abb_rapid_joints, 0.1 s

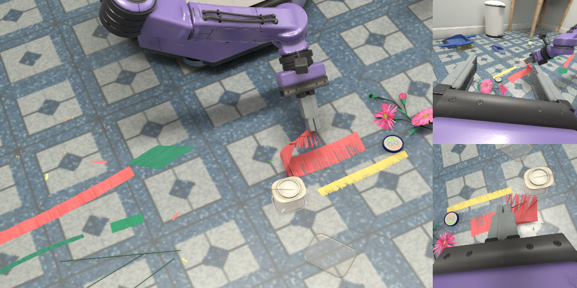R joints 80 14 68 93 5 88 82, 559 -9 109, 70 -9 -71, -13 -99 0, 1. L joints 106 126 49 127 1 -41 74, 403 337 280, 74 -67 -7, -68 -73 -9, 94. Torso joints 44. Camera 1320 -457 1244, -57 18 -80, 41 91 -9
T_ROB_R: MoveAbsJ [79.7,13.7,67.9,92.8,4.7,88.4,81.6], vmax, fine, tool0;
T_ROB_R: g_MoveTo 1.2;
T_ROB_L: MoveAbsJ [106.4,125.7,48.6,126.8,1.1,-41.4,73.9], vmax, fine, tool0;
T_ROB_L: g_MoveTo 94.0;
Set_torso [44.4];

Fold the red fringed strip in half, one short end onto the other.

T_ROB_R: MoveAbsJ [75.4,2.9,68.1,81.1,4.2,88.2,82.5], vmax, fine, tool0;
T_ROB_R: g_MoveTo 0.0;
T_ROB_L: MoveAbsJ [106.4,125.8,48.5,126.7,1.2,-41.5,73.8], vmax, fine, tool0;
